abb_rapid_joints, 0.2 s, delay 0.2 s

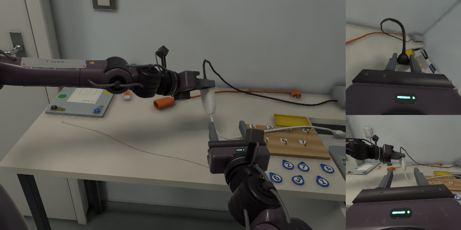R joints 68 30 -84 106 8 -22 66, 569 148 180, 62 79 -1, 79 -61 5, 58. L joints 101 73 -108 100 -9 -18 -48, 701 339 166, 95 -13 -29, 5 -83 55, 34. Torso joints 640. Camera 132 -149 549, 56 62 -55, 76 -65 4
T_ROB_R: MoveAbsJ [68.3,30.0,-84.2,105.8,7.5,-21.6,66.0], vmax, fine, tool0;
T_ROB_R: g_MoveTo 58.3;
T_ROB_L: MoveAbsJ [100.6,73.0,-108.2,100.4,-9.4,-17.7,-47.9], vmax, fine, tool0;
T_ROB_L: g_MoveTo 33.9;
Set_torso [639.5];

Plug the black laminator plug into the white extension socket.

T_ROB_R: MoveAbsJ [68.2,30.5,-84.0,106.4,7.5,-21.6,66.0], vmax, fine, tool0;
T_ROB_L: MoveAbsJ [102.3,66.5,-103.6,96.5,-34.3,-26.2,-17.4], vmax, fine, tool0;
T_ROB_L: g_MoveTo 24.3;
Set_torso [640.6];
